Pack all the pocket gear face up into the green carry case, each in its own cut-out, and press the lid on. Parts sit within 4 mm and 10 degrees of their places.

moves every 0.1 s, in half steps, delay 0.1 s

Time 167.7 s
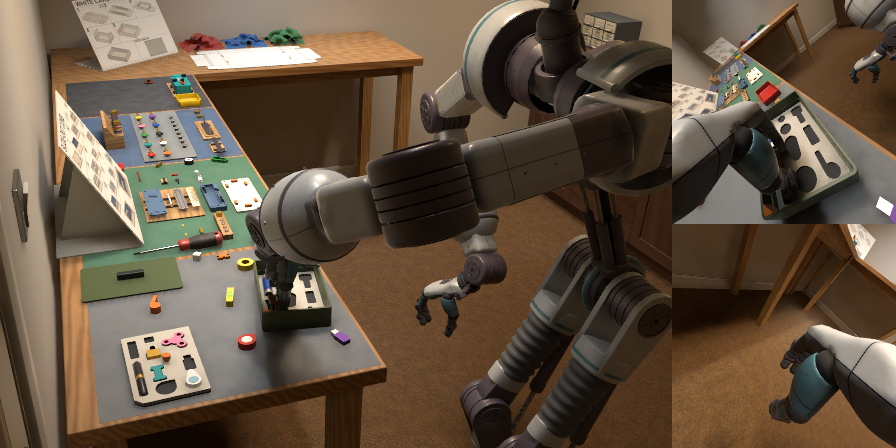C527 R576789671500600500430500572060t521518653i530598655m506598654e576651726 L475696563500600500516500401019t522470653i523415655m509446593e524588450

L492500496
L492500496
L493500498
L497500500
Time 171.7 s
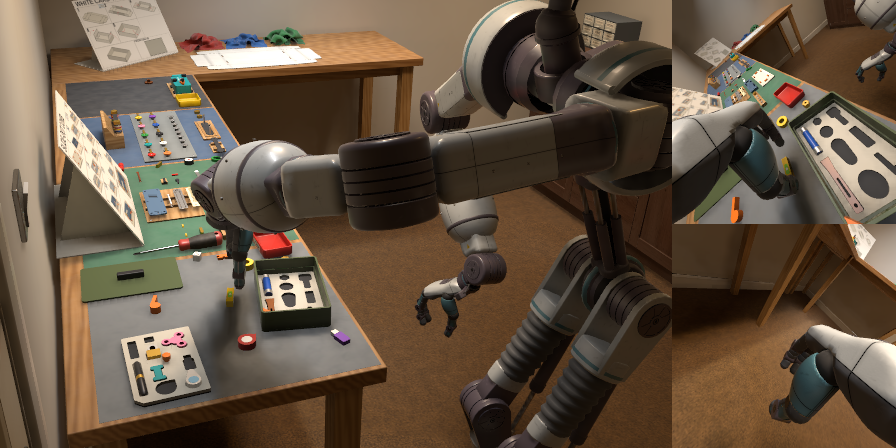C527 R576789671500600500430500572060t521518653i530598655m506598654e576651726 L452686572501600495507495400038t521482653i522402655m509446593e513591465

L484516505
L494506502
hold
hold
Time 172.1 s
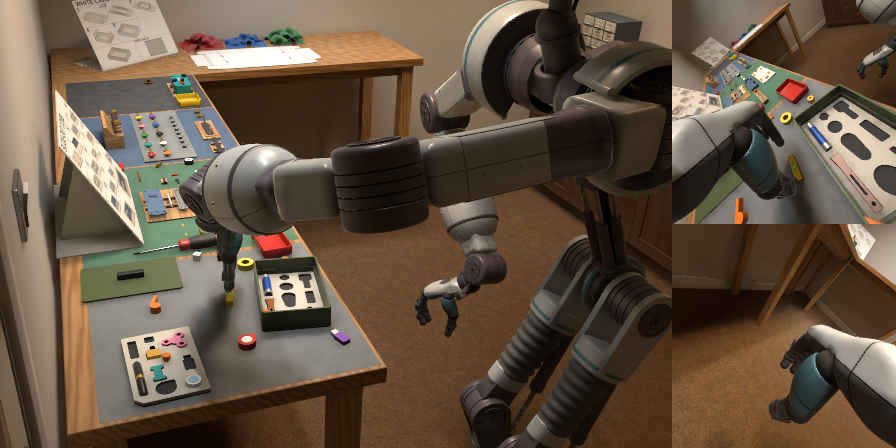C527 R576789671500600500430500572060t521518653i530598655m506598654e576652726 L449688573501600495506495400038t521482653i522402655m509446593e512593467

hold
L499520498
L498538497
L499548498
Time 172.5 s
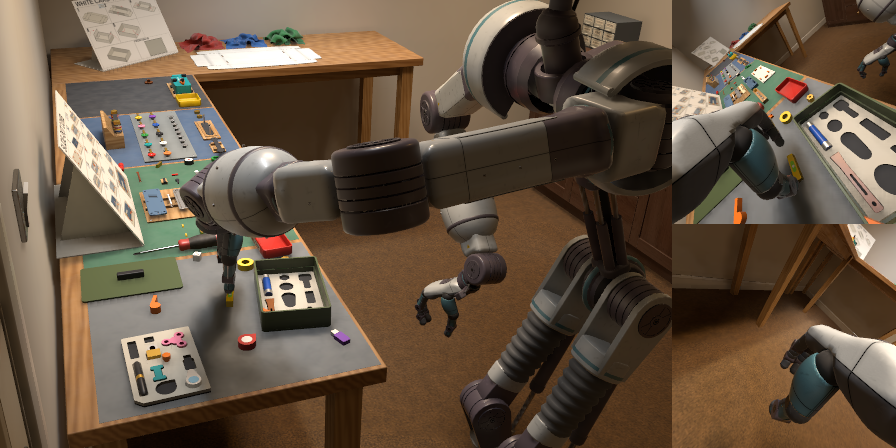C527 R576789671500600500430500572060t521518653i530598655m506598654e576652726 L449692573501600495507495400038t521482653i522402655m509446593e512596468

L499540498e498520507
L500532500
L500520500
L500510500
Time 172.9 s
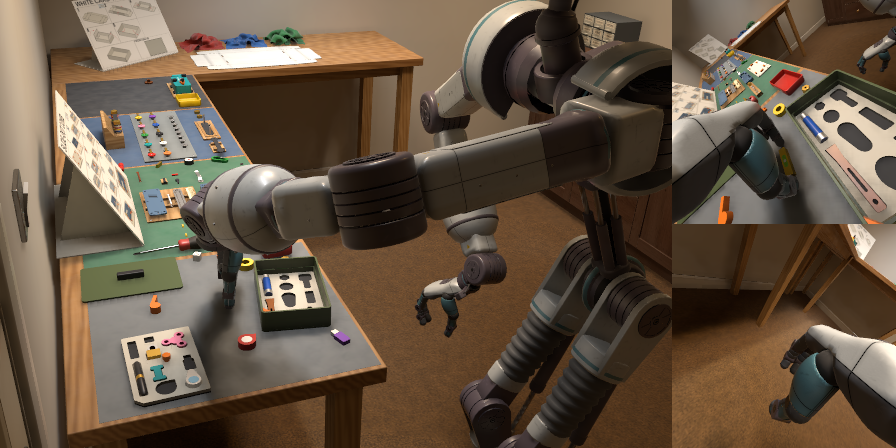C527 R576789671500600500430500572060t521518653i530598655m506598654e576652726 L449698573501600495507495400038t521482653i522402655m509446593e512599469

L502508499
hold
Li500499500
hold
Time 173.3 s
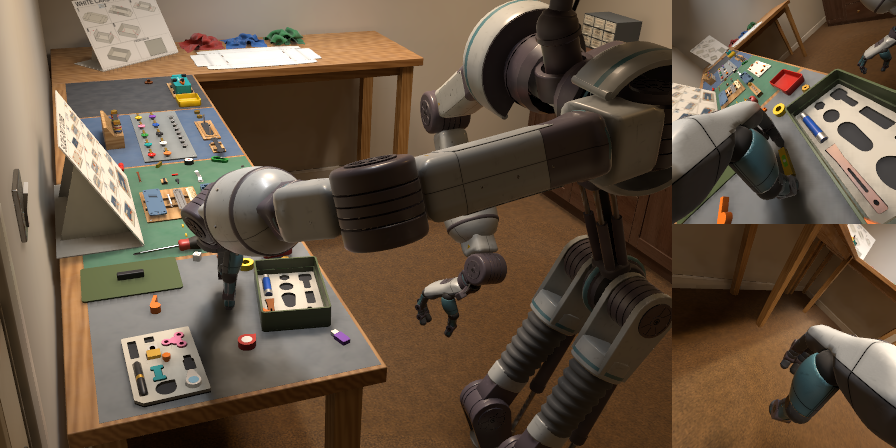C527 R576789671500600500430500572060t521518653i530598655m506598654e576652726 L449698573500600496507496400038t521482653i522402654m509446593e512600468

Li500498500
hold
L500504500
L500502500t500498500i500501500
L500500500t500495500i500505500
Lt500495500
Lt500496500
